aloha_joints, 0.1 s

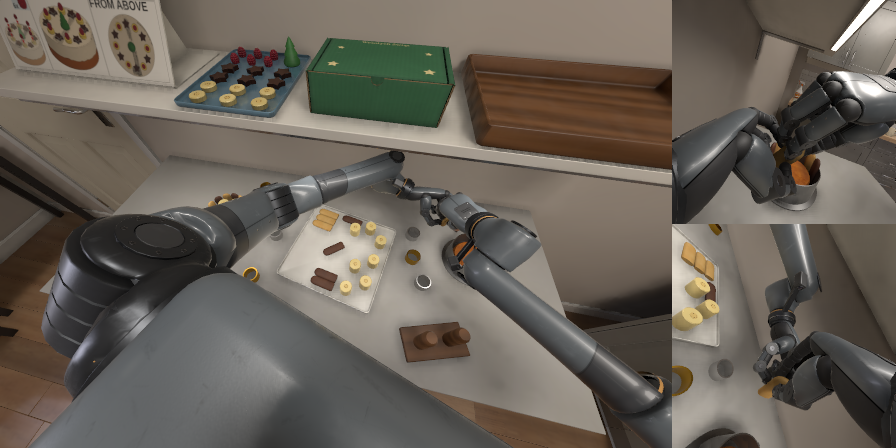R joints 32 50 -59 118 9 -45 24, 570 -50 162, 49 -7 -87, 55 80 24, 8, tips 17 34 124, 25 58 125, 6 59 125, -13 40 64. L joints 44 25 -40 63 123 -55 -25, 584 -56 132, -47 -75 -47, -74 62 -25, 10, tips 17 -27 108, 26 -64 109, 6 -44 70, -13 -40 63. Torso joints 737. Base. Head 30 56. Camera 112 36 659, 48 28 -83, 50 -87 0
[0.764, 0.440, -0.706, 1.099, 2.155, -0.961, -0.436, 0.11, 0.017, -0.027, 0.108, 0.026, -0.064, 0.109, 0.006, -0.044, 0.070, -0.013, -0.040, 0.063, 0.563, 0.881, -1.023, 2.059, 0.164, -0.793, 0.421, 0.09, 0.017, 0.034, 0.124, 0.025, 0.058, 0.125, 0.006, 0.059, 0.125, -0.013, 0.040, 0.064, 0.737, 0.000, 0.000, 0.000, 0.525, 0.976]

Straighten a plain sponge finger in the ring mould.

[0.764, 0.439, -0.707, 1.099, 2.154, -0.960, -0.436, 0.13, 0.017, -0.026, 0.107, 0.026, -0.066, 0.109, 0.006, -0.044, 0.070, -0.013, -0.040, 0.063, 0.563, 0.880, -1.023, 2.059, 0.164, -0.793, 0.421, 0.00, 0.017, 0.038, 0.123, 0.024, 0.056, 0.124, 0.006, 0.059, 0.124, -0.013, 0.040, 0.064, 0.737, 0.000, 0.000, 0.000, 0.524, 0.976]
